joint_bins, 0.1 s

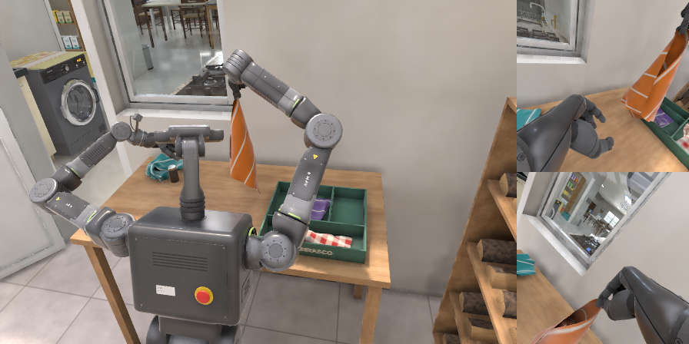R joints 155 20 -81 77 87 -82 47, 570 -11 1180, 33 9 -94, 90 26 34, 0, tips 8 51 119, 19 40 120, 7 45 63, -10 43 56, -22 42 51. L joints 121 73 -77 105 128 -59 33, 513 212 972, -21 -74 -64, -96 28 0, 17, tips 15 -24 125, 15 -70 125, 6 -43 75, -10 -40 66, -22 -39 60. Torso joints 91. Base. Camera -551 -347 1605, 82 21 -53, 20 -98 -6

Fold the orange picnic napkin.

128 129 130 129 127 127 128 0 128 128 128 128 128 128 128 128 128 128 128 128 128 128 128 128 128 128 128 128 128 128 45 128 128 128 128 128 128 128 128 128 128 128 128 128 128 128 128 128 128 128
